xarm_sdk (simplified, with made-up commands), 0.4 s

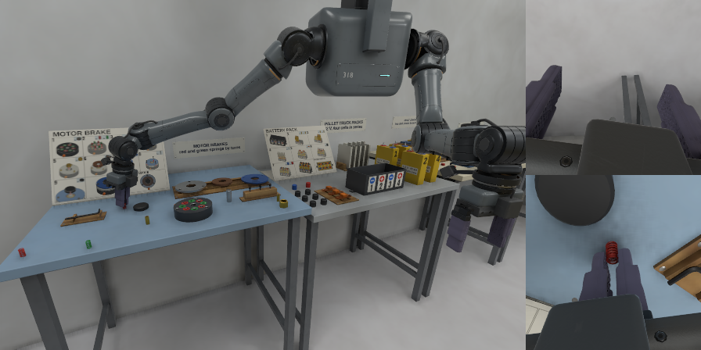R 2 -867 868, -9 -21 -97, 92 -40 0, 11. L 534 25 944, 0 0 -100, 0 -100 0, 94. Base. Camera 906 -497 1238, -94 16 -31, 17 99 0
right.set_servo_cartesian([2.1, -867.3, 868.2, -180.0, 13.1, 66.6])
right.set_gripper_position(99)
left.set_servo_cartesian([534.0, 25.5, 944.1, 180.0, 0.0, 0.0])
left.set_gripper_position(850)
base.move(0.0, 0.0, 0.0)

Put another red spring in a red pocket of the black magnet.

right.set_servo_cartesian([4.0, -861.2, 909.8, -179.9, 12.7, 66.1])
right.set_gripper_position(63)
